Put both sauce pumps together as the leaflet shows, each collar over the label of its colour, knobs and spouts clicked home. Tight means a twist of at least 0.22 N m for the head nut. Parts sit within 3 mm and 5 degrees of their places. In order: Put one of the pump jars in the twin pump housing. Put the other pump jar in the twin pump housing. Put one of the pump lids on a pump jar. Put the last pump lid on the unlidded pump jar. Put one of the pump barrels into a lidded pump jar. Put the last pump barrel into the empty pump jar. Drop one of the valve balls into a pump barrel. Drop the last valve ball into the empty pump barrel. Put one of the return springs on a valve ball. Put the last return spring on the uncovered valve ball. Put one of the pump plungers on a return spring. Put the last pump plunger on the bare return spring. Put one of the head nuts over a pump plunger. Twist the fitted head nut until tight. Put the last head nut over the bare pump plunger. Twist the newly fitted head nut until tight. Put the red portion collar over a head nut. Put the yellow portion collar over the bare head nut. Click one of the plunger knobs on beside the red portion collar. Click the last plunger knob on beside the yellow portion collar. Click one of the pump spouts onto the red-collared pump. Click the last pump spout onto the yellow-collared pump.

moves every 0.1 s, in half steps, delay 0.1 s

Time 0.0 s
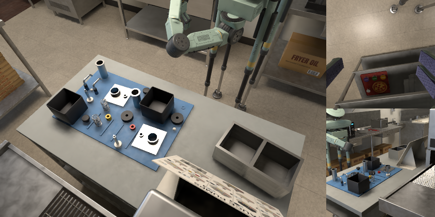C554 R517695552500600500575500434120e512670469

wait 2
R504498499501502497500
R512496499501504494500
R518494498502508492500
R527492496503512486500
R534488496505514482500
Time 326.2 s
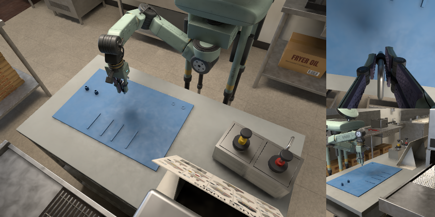C554 R450684415499600501406499534016e473647499

R600486452501508497500e483498464
R602486451501508497500e481496457
R600486452501508497500e480496449
R603486449501506497500e482490442
R599488450499506498500e482490435
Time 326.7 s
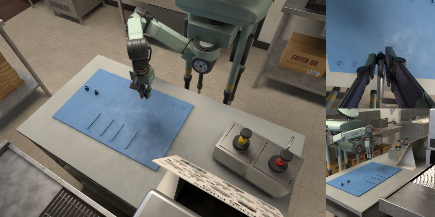C554 R476680403500600502409499541016e469646489

R601486449499508498500e485486428
R603488449499508498500
R603488449501508497500e501472420
R603488449501508497500e497484406
R600488452499506498500e494498395
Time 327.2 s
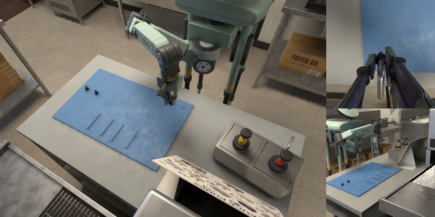C554 R504677389500600502412499547016e467640470

R600488452499506498500e500502389
R602490451499508498500e512498386
R601490449500508500500e521498382
R600490452500508500500e533492391
R602490451499506498500e540496391
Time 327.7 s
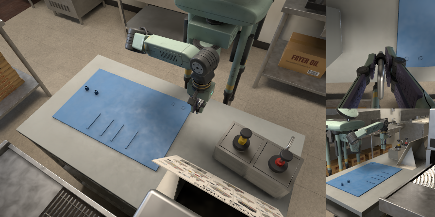C554 R530674376500600502415499553016e469638440

R602492451499506498500e546504387
R602494451499508498500e555504393
R600494452499508498500e563506400
R598494453499508498500e569508405
R591498456499506498500e568498425
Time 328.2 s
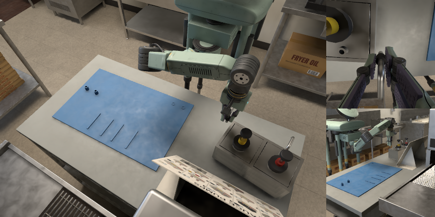C554 R558672363501600503419499559016e483638411

R575502461499506498500e562490449
R562502467e551502454
R540506478499502498500e532518462
R523510487500502500500e517522472
R510506493
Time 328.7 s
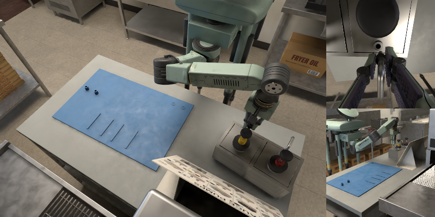C554 R574673355501600503421499562016e498639395

R503502498
hold
hold
R492502491497500499500
R487506485
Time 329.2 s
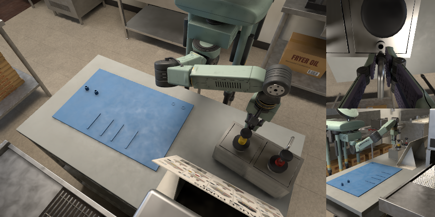C554 R575674354501600503422499562016e499641394

R489506488
R497504495
R500504500
R501506502
R500510500
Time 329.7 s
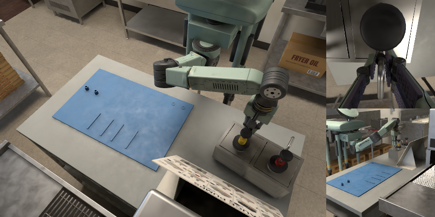C554 R573675352501600502422500562016e498642394

R500512500
R500508500
hold
hold
R500512500
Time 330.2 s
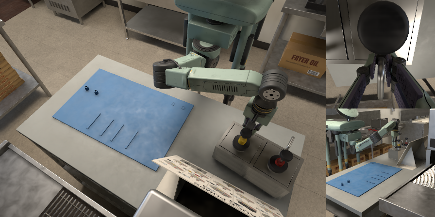C554 R573677352501600502422500562016e497642394

R500526500
R497532499
R499528498
R499522498
hold
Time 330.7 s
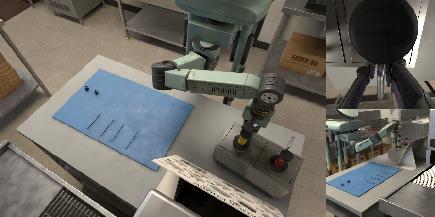C554 R573681352502600501422500562016e496644393

hold
R499506498
R499496498
R499494498
hold
R499494498
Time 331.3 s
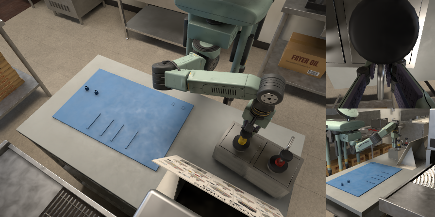C554 R573681352502600502421500562016e496644394

hold
hold
R499498498
R499502498498500501524
hold
hold
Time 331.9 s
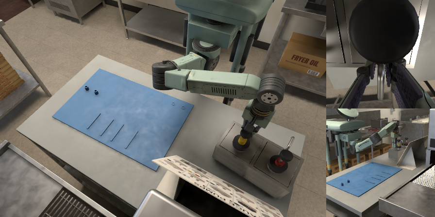C554 R573681352501600502421500562016e496644393

hold
hold
hold
hold
hold
R505476504
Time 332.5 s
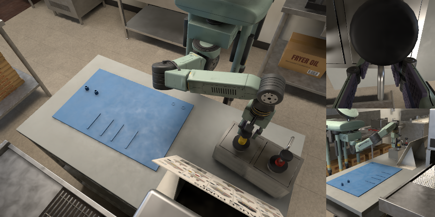C554 R573681352501600502421500562040e496644394

R511450509497500499540e512482504
R525430522493500497540
R532424536493500497540
R535424549492500498540
R532426558492500498540e519472507
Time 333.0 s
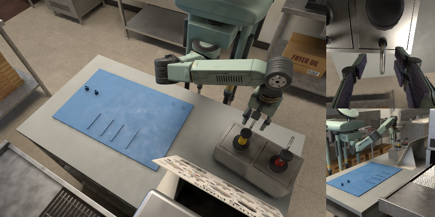C554 R577668357503600498422503562054e500638395

R520432566493500497540e512488499
R510436568493500497540e502484511
R499446570493500497540
R492458566496500498500
R484474552497500499500
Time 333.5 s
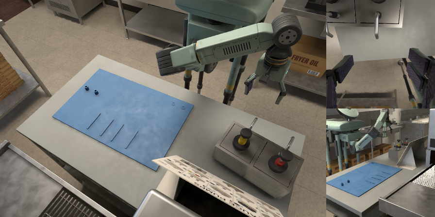C554 R582650374505599490422510561098e502631399

R483488538497500499500
R488502525
R492508513
R496506505
hold
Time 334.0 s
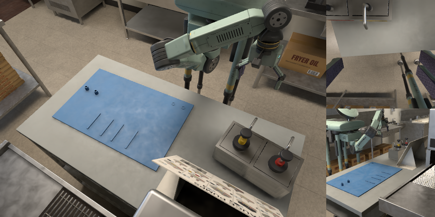C554 R579647383505599487422512561120e497630404

R500502500500500500500
hold
hold
hold
hold
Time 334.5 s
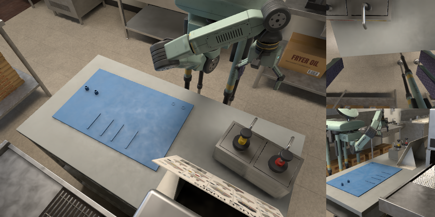C554 R579647383505599488422512561120e497630404

hold
hold
hold
hold
hold
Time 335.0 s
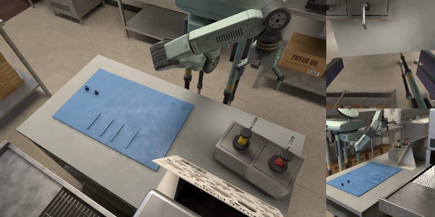C554 R579647383505599488422512561120e497630404

done
